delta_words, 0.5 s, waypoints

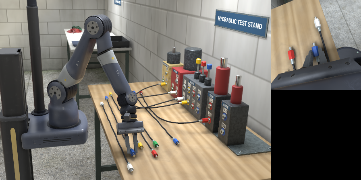R -1 668 1238, 12 87 -48, -97 0 -23, 20. Base. Camera 694, 1 30 95, 100 -2 0

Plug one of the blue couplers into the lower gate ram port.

R right 48 up 61 away 10 ccw 16 tipright 1 close 20 B500500500
